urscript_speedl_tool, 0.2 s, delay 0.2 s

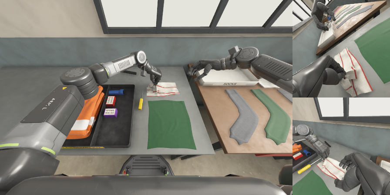R 269 377 439, -60 77 -22, -34 0 94, 41, tips 15 19 124, 21 75 125, 4 74 125, -13 75 121, -27 77 109. L 61 487 488, 1 100 1, -99 1 -13, 0, tips 15 -47 123, 22 -51 126, 4 -48 126, -12 -47 122, -27 -49 109. Base. Head 0 50. Camera 560, 0 80 60, 100 0 0

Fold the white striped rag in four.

speedl(in_tool([0.000, 0.000, 0.000, 0.00, 0.00, 0.00]), a=5) # right
rq_move(146) # right
set_thumb([0.000, 0.000, 0.000]) # right
set_index([0.000, 0.000, 0.000]) # right
set_middle([0.000, 0.000, 0.000]) # right
set_ring([0.000, 0.000, 0.000]) # right
set_little([0.000, 0.000, 0.000]) # right
speedl(in_tool([0.003, -0.002, 0.064, 0.08, 0.03, 0.05]), a=5) # left
rq_move(255) # left
set_thumb([0.000, 0.000, 0.000]) # left
set_index([0.000, 0.000, 0.000]) # left
set_middle([0.000, 0.000, 0.000]) # left
set_ring([0.000, 0.000, 0.000]) # left
set_little([0.000, 0.000, 0.000]) # left
set_base([0.000, 0.000, 0.00])
set_head([0.00, 0.00])
